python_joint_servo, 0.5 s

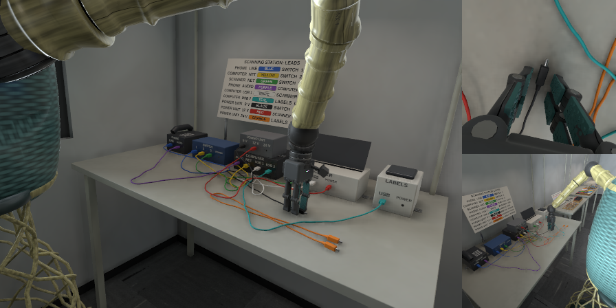R joints 119 46 21 102 -74 -42 133, 699 -420 798, 1 0 -100, -99 11 -1, 30. Torso joints 684. Base. Camera -67 -806 1188, 73 62 -27, 66 -75 4
arm.servo_j([2.072, 0.801, 0.375, 1.778, -1.298, -0.728, 2.322])
arm.gripper.move(0.030)
torso.move(0.684)
base.move(0.000, 0.000, 0.000)

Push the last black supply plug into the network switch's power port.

arm.servo_j([2.069, 0.800, 0.373, 1.775, -1.295, -0.722, 2.319])
arm.gripper.move(0.002)
